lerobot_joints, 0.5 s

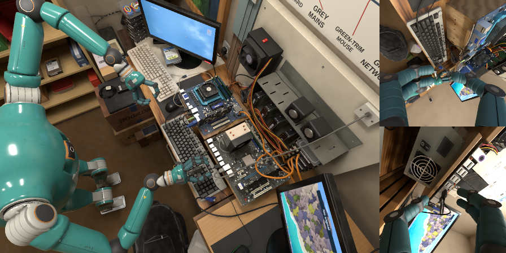R joints 48 42 -25 110 -38 -53 35, 676 -244 933, 99 -11 11, -2 63 77, 54, tips 0 -36 145, 12 35 146, -12 35 147. L joints 167 74 -147 117 164 -12 171, 553 107 1002, 43 -64 -63, 81 -4 59, 30, tips 0 24 130, 12 -23 131, -12 -23 131. Torso joints 382. Base. Camera 530 -395 1776, 16 38 -91, 94 -34 2
{"right_j1.pos": 48.0, "right_j2.pos": 42.0, "right_j3.pos": -24.5, "right_j4.pos": 110.3, "right_j5.pos": -38.1, "right_j6.pos": -52.8, "right_j7.pos": 34.8, "right_grip.pos": 43, "right_thumb_x.pos": 0.0, "right_thumb_y.pos": -36.0, "right_thumb_z.pos": 145.4, "right_index_x.pos": 11.5, "right_index_y.pos": 35.2, "right_index_z.pos": 146.4, "right_middle_x.pos": -11.5, "right_middle_y.pos": 35.3, "right_middle_z.pos": 146.7, "left_j1.pos": 166.8, "left_j2.pos": 74.2, "left_j3.pos": -146.6, "left_j4.pos": 116.6, "left_j5.pos": 163.6, "left_j6.pos": -11.7, "left_j7.pos": 171.5, "left_grip.pos": 24, "left_thumb_x.pos": 0.0, "left_thumb_y.pos": 24.0, "left_thumb_z.pos": 129.8, "left_index_x.pos": 11.5, "left_index_y.pos": -22.8, "left_index_z.pos": 130.7, "left_middle_x.pos": -11.5, "left_middle_y.pos": -23.1, "left_middle_z.pos": 130.8, "t1.pos": 382.0, "forward.pos": 0.0, "left.pos": 0.0, "turn_left.pos": 0.0}

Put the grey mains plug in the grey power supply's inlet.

{"right_j1.pos": 45.8, "right_j2.pos": 54.3, "right_j3.pos": -30.4, "right_j4.pos": 121.5, "right_j5.pos": -17.4, "right_j6.pos": -58.0, "right_j7.pos": 19.6, "right_grip.pos": 44, "right_thumb_x.pos": 0.0, "right_thumb_y.pos": -36.4, "right_thumb_z.pos": 145.3, "right_index_x.pos": 11.5, "right_index_y.pos": 35.9, "right_index_z.pos": 146.4, "right_middle_x.pos": -11.5, "right_middle_y.pos": 35.9, "right_middle_z.pos": 146.6, "left_j1.pos": 166.9, "left_j2.pos": 74.2, "left_j3.pos": -146.6, "left_j4.pos": 116.6, "left_j5.pos": 163.6, "left_j6.pos": -11.7, "left_j7.pos": 171.5, "left_grip.pos": 24, "left_thumb_x.pos": 0.0, "left_thumb_y.pos": 23.5, "left_thumb_z.pos": 129.7, "left_index_x.pos": 11.5, "left_index_y.pos": -22.4, "left_index_z.pos": 130.7, "left_middle_x.pos": -11.5, "left_middle_y.pos": -22.7, "left_middle_z.pos": 130.8, "t1.pos": 381.7, "forward.pos": 0.2, "left.pos": 0.0, "turn_left.pos": 0.0}
